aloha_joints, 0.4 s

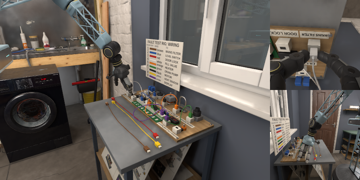R joints -52 66 -41 104 -87 -25 36, 751 231 61, 34 1 -94, -4 100 -1, 13, tips 0 -22 176, 30 125 157, 0 14 179, -30 125 157. Torso joints 649. Base. Camera 354 -707 447, 40 84 -36, 90 -44 -2
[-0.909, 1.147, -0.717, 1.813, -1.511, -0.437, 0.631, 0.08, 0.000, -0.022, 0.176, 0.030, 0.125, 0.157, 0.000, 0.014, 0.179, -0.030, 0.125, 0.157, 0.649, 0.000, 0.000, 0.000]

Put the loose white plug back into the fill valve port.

[-0.911, 1.141, -0.721, 1.816, -1.519, -0.438, 0.637, 0.00, 0.000, 0.002, 0.166, 0.030, 0.113, 0.166, 0.000, -0.017, 0.161, -0.030, 0.113, 0.166, 0.649, 0.000, 0.000, 0.000]
